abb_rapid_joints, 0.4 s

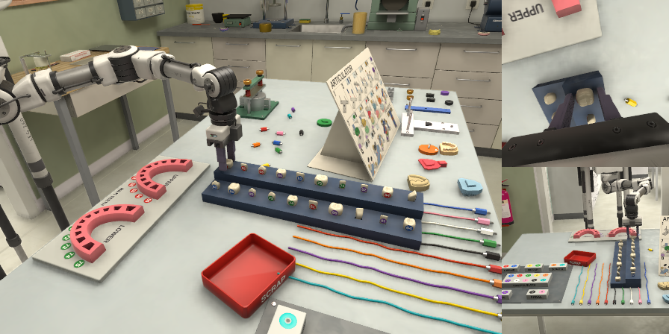R joints -34 99 95 69 -100 -89 -19, 869 -5 67, -1 1 -100, 27 96 1, 42. Torso joints 620. Base. Camera 1058 -791 531, -13 85 -52, 99 13 -5
MoveAbsJ [-33.9,99.1,95.2,69.2,-100.1,-89.2,-19.3], vmax, fine, tool0;
g_MoveTo 42.4;
Set_torso [619.6];
Set_base [0.0,0.0,0.0];

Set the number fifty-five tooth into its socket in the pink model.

g_MoveTo 2.4;
